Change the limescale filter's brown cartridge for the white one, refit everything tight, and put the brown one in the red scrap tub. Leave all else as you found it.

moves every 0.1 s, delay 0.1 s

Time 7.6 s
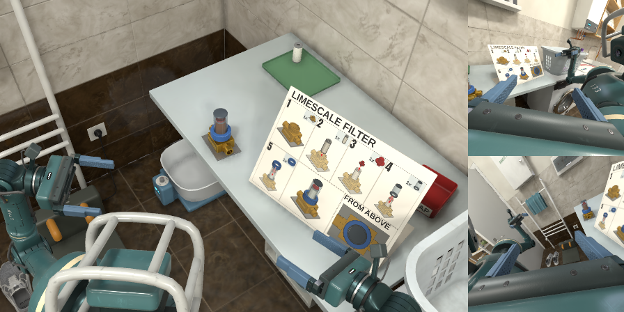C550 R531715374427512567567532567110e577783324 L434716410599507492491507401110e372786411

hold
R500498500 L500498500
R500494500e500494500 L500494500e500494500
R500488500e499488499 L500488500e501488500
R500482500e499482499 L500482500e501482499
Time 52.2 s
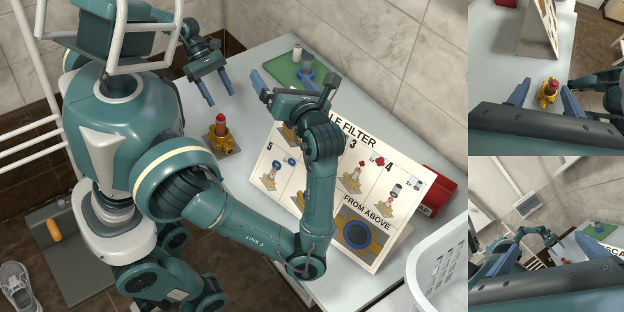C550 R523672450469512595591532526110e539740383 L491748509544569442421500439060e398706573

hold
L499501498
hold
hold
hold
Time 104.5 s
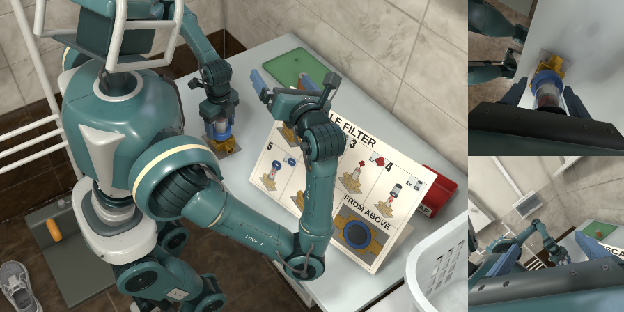C550 R523672450470512595591532526110e538740383 L489771503501600500572500570072e451704567

L500500500499446500500e499505500
L500500501499444500500
L500500500499444500500
L500500500499444500500
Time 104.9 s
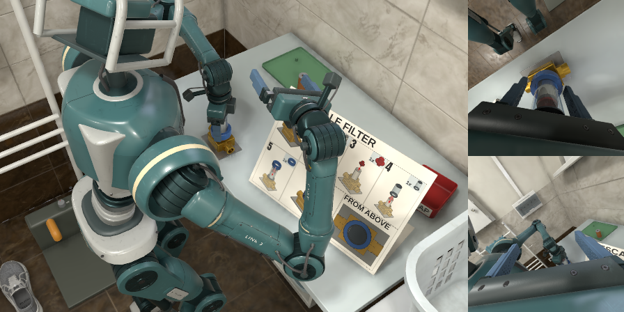C550 R523672450469512595591532526110e538740383 L490771503501600500510500599072e451706567

L500500500499443500500
L500500500499444499500
L500500500499444500500e499505500
L500500500499444500500
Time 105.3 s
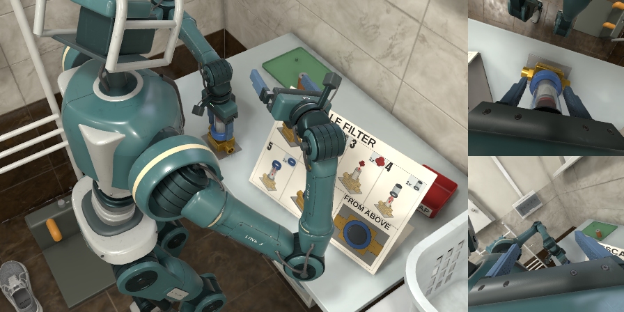C550 R523672450469512595591532526110e538740383 L490771503501600500434500575072e450710567

L500500500499444500500
L499500500499444499500
L500500501500444499500
L500500500499444500500
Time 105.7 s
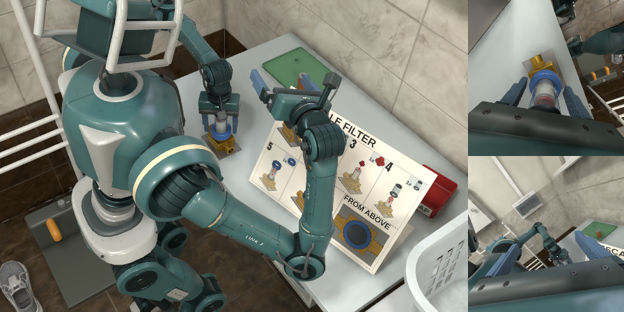C550 R523672450469512595591532526110e538740383 L489771503501600500400501502072e449713567

L500500500499444500500
L500500500499443500500
L500500500499444500500e499506499
L500500500499444499500
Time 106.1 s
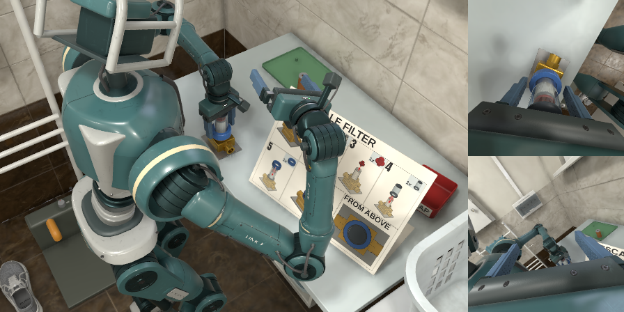C550 R523672450470512595591532526110e538740383 L489771503500600500431500428072e448717566

L500501500500444499500
L500501500499444500500
L500500500499444500500
L500500500499443500500
